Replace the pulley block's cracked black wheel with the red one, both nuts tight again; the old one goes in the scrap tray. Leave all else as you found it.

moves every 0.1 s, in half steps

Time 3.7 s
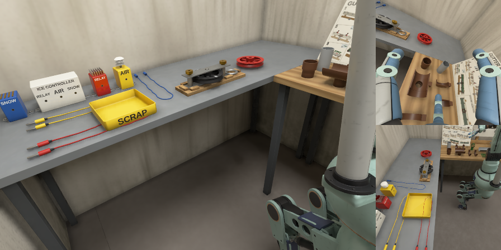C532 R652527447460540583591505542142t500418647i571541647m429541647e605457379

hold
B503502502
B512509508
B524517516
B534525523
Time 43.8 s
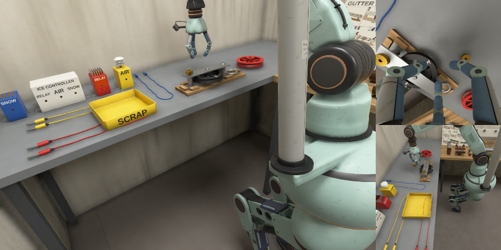C532 R505564502500600500572499569052t500466647i529517647m471517647e557479438

R473500410500600500500
R473500410498600499500
R472500412497600500500
R474500416500596500500
R477500422500588500500
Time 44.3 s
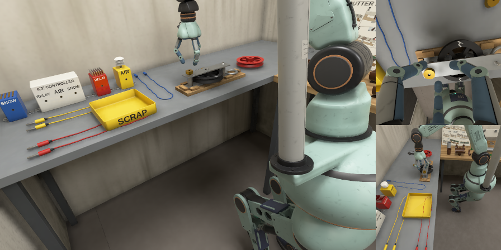C532 R498564478500600501599500484052t500466647i529517647m471517647e559470425

R483504444500564500500
R490506466497540500500
R494506484497520500500
hold
hold
hold
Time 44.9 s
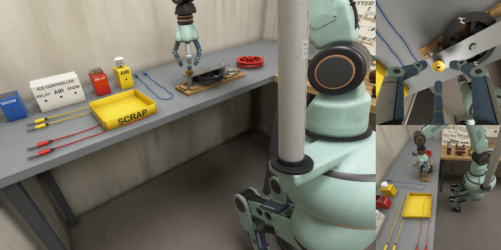C532 R496565471500600500591500459052t500466647i529517647m471517647e559469422

R500514500t500504499i495497499m505497499
R500530500t500515495i483490493m517490493
R502534501t500507499i492496498m507496498
R502530501t500514496i483490493m517490493
R500518500t500493503i508505504m492505504
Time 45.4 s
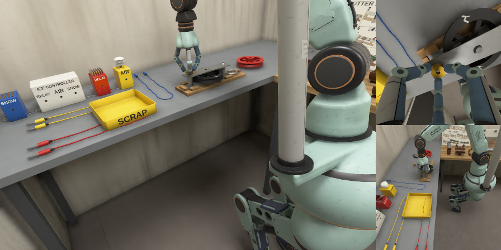C532 R496571471500600500591500459027t500477644i518510643m482511643e557470424

Ri510506504m490506504
Rt500510496i488494495m512493495
Rt500530485i466480477m534480478
Rt500538476i457475462m543475462
Rt500532478i460478464m539477464
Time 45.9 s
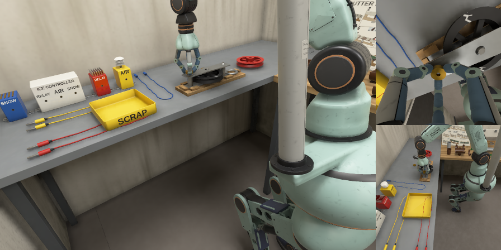C532 R496572471500600500591500459025t500480644i518510644m482510644e557470424

Ri461479465m538478465
Rt500531479
R500498500500488500500i462478465m539478465
R500498500500466500500
R501496498500452500500
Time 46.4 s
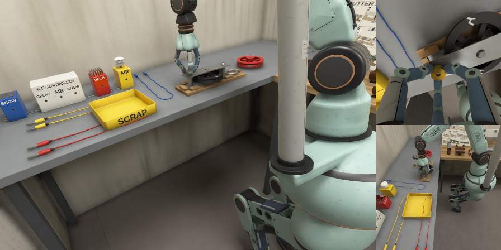C532 R496573471500600500595500470024t500480643i516511644m481509644e557470424

R501498498500448500500
R501498498500436500500
R500496500500416500500i464476466m541481465
R500496500500402500500
R501498498499398502500
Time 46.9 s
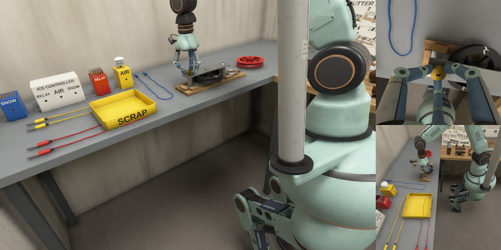C532 R496573471501600500596499529024t500480643i516511644m481509644e557470424

R500498500499398502500
R502496501500396500500
R502496501500396500500
R500498500499398502500
R502498501499398502500
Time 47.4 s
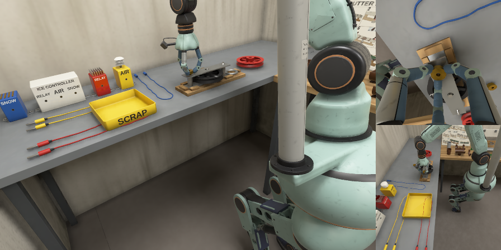C532 R496573471500600500521500598024t500480643i517510644m482510644e557470424

R502496501500396500500
R502498501500398500500
R502498501499398502500
R502496501499398502500
R500496500500398500500
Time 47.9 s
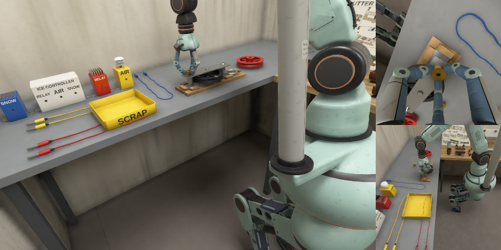C532 R496572471500600500431500572024t500480643i517510644m482510644e557470424

R500498500500396500500
R499498502500398500500
R499498502500400500500
R500498500499396502500
R500496500499396502500
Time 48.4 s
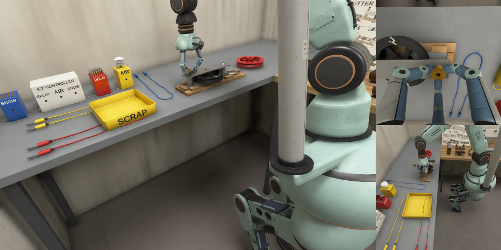C532 R496572471500600500400500493024t500480643i517510644m482510644e557470424

R500498500500398500500
R500498500500398500500
R500496500500396500500
R500498500500398500500
R500498500500398500500
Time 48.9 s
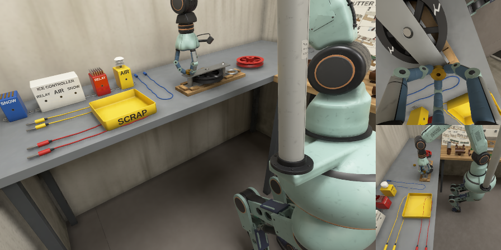C532 R496572471500600500458500409024t500480643i517510644m482510644e557470424

R500496500500398500500
R500498500500396500500t500531480i463477465m541481465
R500498500499398502500
R500496500499398502500
R500498500500422500500t500517492i478486486m524489486
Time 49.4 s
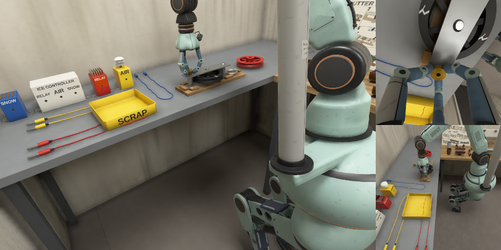C532 R496572471500600500543500410024t500480643i517510644m482510644e557470424

R500498500500462500500t500499500i499500500m500499500
Rt500498500i501501500m498500500
Rt500497500i502501500m497501500
hold
hold
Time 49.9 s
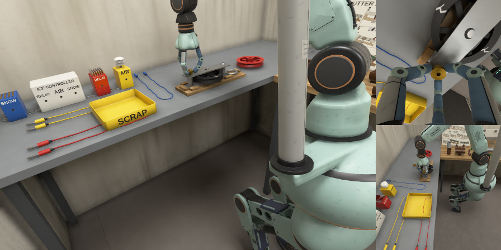C532 R496572471500600500565500424031t500476644i520512645m479512644e557470424

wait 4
Rt500495501i505503501m496503501
Rt500493502i507504502m495504502
Rt500493502m495504502
Ri504502501m496502501
Rm498501500
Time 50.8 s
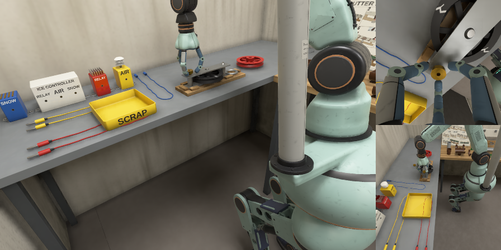C532 R496572471500600500565500424046t500469646i527516646m473516646e557470424

Rt500499500i502501500
Rm499501500
Rt500499500
hold
R500500500500524500500
R500500500501570498500
R500500500501600498500
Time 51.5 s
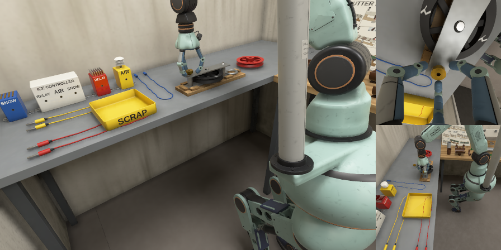C532 R496572471500600500535500406049t500468646i528517646m472516646e557470424

R501500498500610500500
R501500498500608500500
R500500500500610500500
R497500500501610498500
R500498500501610498500
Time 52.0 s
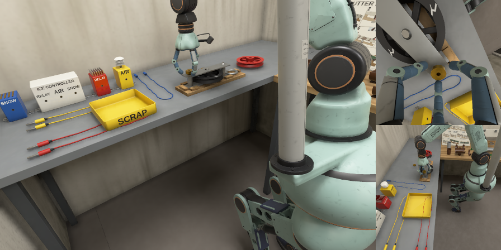C532 R496572471500600500437500422049t500468646i528517646m472516646e557470424

R500500500500610500500
R500500500500610500500
R500500500498610499500
R500500500500610500500
R500500500500610500500
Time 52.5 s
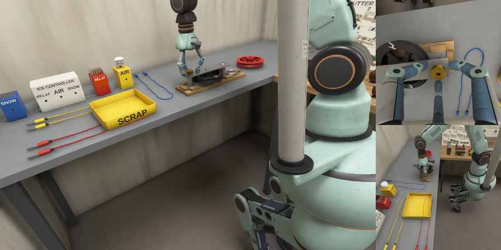C532 R496572471500600500401500515049t500468646i528517646m472516646e557470424

R500500500500610500500
R500500500500610500500
R500500500500610500500
R500500500500610500500
R500500500500610500500
